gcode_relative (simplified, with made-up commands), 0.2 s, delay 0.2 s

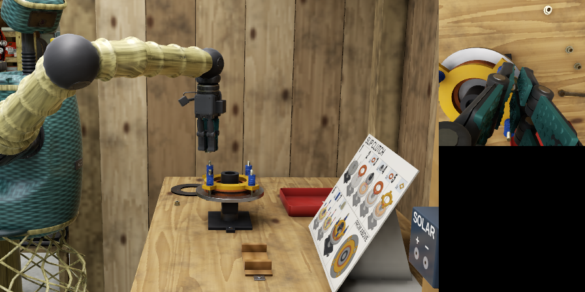R 636 -113 209, 0 1 -100, 21 98 1, 8. Base. Camera 881 -1688 512, -13 97 -19, 99 14 1

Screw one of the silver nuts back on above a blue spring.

G91 G1 X1.2 Y-1.7 Z-4.9 A0.3 B0.0 C1.7 S0.5
